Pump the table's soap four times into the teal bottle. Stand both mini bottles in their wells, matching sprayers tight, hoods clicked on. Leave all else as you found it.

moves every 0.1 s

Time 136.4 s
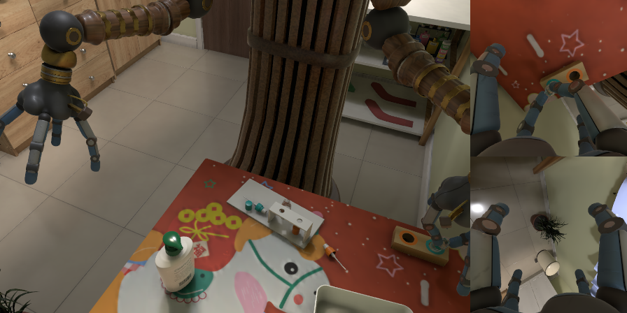C544 R393640398471587459407465491195t500390679i610500679m500609679r390500679e473592511 L619669360499600493401500515011t500515679i616500677m500485679r384500677e595593465

L502498509486500503500
L502499511484500503500t500491495m500510495e528493547
L502500511484500503500
L501501510485501503500
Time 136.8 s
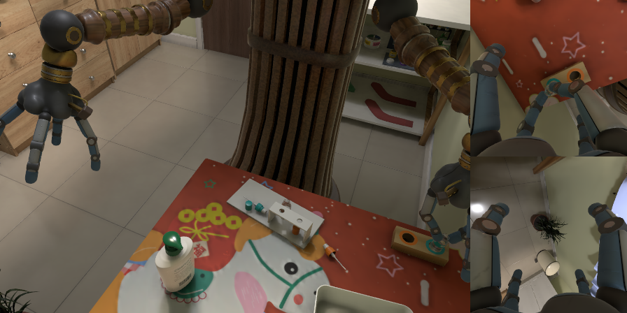C544 R393640398471587459407465491195t500390679i610500679m500609679r390500679e473592511 L620669364496596472401500515011t500515678i616500677m500484679r384500677e606591484

L501502509487500503500
L500501505491500502500
hold
hold
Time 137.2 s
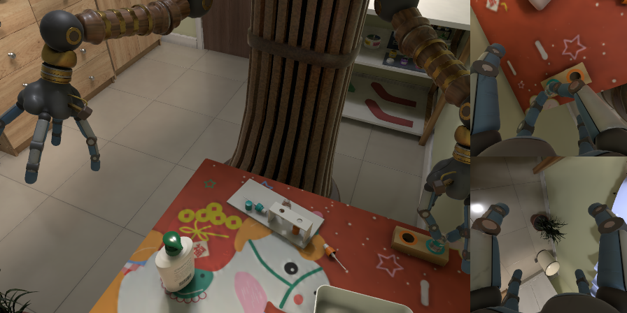C544 R393640398471587459407465491195t500390679i610500679m500609679r390500679e473592511 L620669365494592462401500516011t500514678i616500677m500484679r384500677e610588494

hold
hold
hold
L500499502
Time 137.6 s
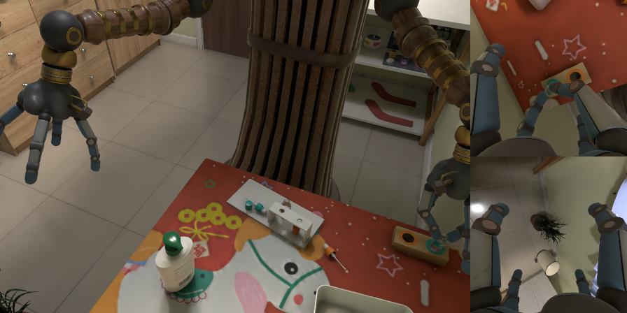C544 R393640398471587459407465491195t500390679i610500679m500609679r390500679e473592511 L620670365493592462401499516011t500514678i616500677m500484679r384500677e610588494

hold
L500499501
hold
hold
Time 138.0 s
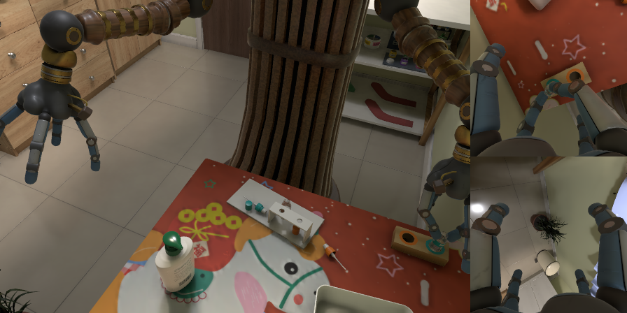C544 R393640398471587459407465491195t500390679i610500679m500609679r390500679e473592511 L620670365493592462401499516011t500514678i616500677m500484679r384500677e610588494

hold
hold
Lm501512494
hold
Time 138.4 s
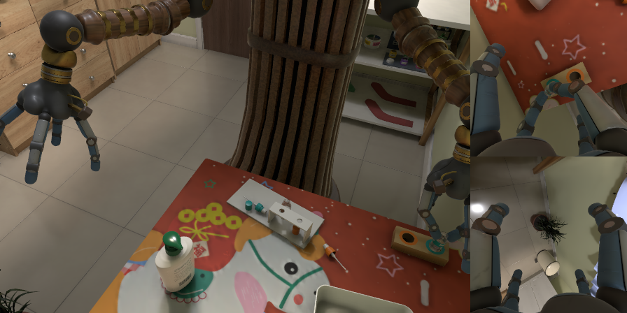C544 R393640398471587459407465491195t500390679i610500679m500609679r390500679e473592511 L620669365493592462401499516011t500514678i616500677m500484679r384500677e610588494

L500501501
L500504501
L500506501
L500506502
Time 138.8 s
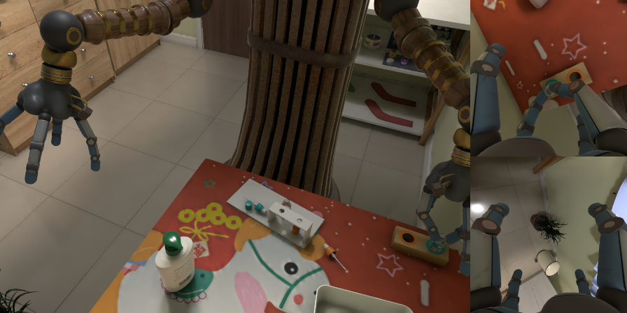C544 R393640398471587459407465491195t500390679i610500679m500609679r390500679e473592511 L620672365493592462401499516011t500515678i616500677m501484679r384500677e610588493

L500505502
L500503501
L500501501
Lt500493496m499511494
